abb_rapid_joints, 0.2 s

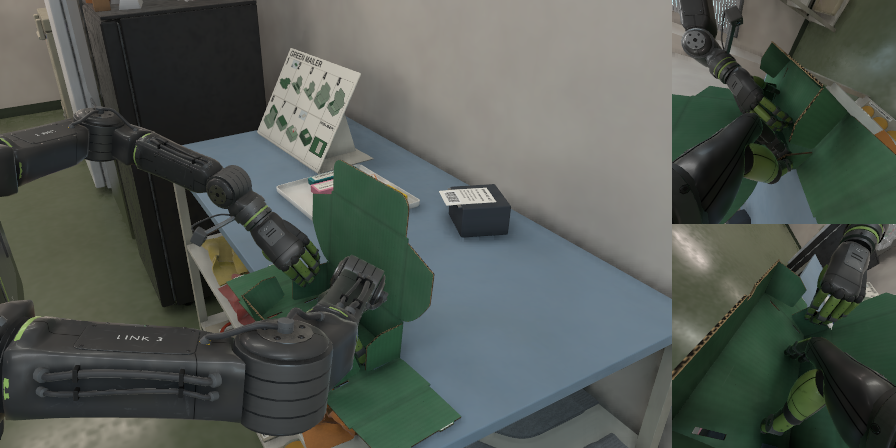R joints 80 27 -101 76 109 -38 -58, 555 -38 774, 24 1 -97, 1 100 2, 96, tips 15 -12 122, 21 104 124, 4 107 125, -13 107 122, -28 104 102. L joints 81 45 -98 98 80 -31 -40, 543 110 813, 48 3 -88, -7 100 -1, 0, tips 12 -36 124, 18 -48 125, 4 -50 125, -13 -50 123, -28 -49 110. Torso joints 344. Base. Camera 190 -745 1437, 39 78 -48, 88 -47 -3
T_ROB_R: MoveAbsJ [80.5,27.2,-100.6,75.6,108.5,-37.8,-57.9], vmax, fine, tool0;
T_ROB_R: g_MoveTo 96.0;
T_ROB_R: Set_thumb [14.8,-12.2,122.0];
T_ROB_R: Set_index [21.1,104.3,124.4];
T_ROB_R: Set_middle [4.4,106.8,125.4];
T_ROB_R: Set_ring [-12.6,107.0,121.6];
T_ROB_R: Set_little [-28.2,104.2,102.3];
T_ROB_L: MoveAbsJ [80.6,45.2,-97.6,98.1,80.3,-31.0,-40.4], vmax, fine, tool0;
T_ROB_L: g_MoveTo 0.0;
T_ROB_L: Set_thumb [12.3,-36.3,124.4];
T_ROB_L: Set_index [18.1,-48.0,124.7];
T_ROB_L: Set_middle [4.2,-49.8,125.1];
T_ROB_L: Set_ring [-13.1,-50.3,122.5];
T_ROB_L: Set_little [-27.7,-49.5,109.7];
Set_torso [344.0];
Set_base [0.0,0.0,0.0];

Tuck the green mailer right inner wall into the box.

T_ROB_R: MoveAbsJ [80.0,26.3,-102.0,74.5,107.3,-37.6,-57.0], vmax, fine, tool0;
T_ROB_R: g_MoveTo 87.4;
T_ROB_R: Set_thumb [19.7,-7.9,123.2];
T_ROB_R: Set_index [21.3,91.1,127.6];
T_ROB_R: Set_middle [4.3,107.3,125.5];
T_ROB_R: Set_ring [-12.6,107.3,121.2];
T_ROB_R: Set_little [-27.7,104.5,101.8];
T_ROB_L: MoveAbsJ [79.7,45.2,-97.9,97.5,80.4,-30.6,-40.5], vmax, fine, tool0;
T_ROB_L: Set_thumb [21.6,-67.0,110.5];
T_ROB_L: Set_index [19.2,-36.0,119.7];
T_ROB_L: Set_middle [4.6,-43.8,122.1];
T_ROB_L: Set_ring [-11.5,-42.4,119.1];
T_ROB_L: Set_little [-27.6,-49.4,109.7];
Set_base [0.1,0.2,0.0];
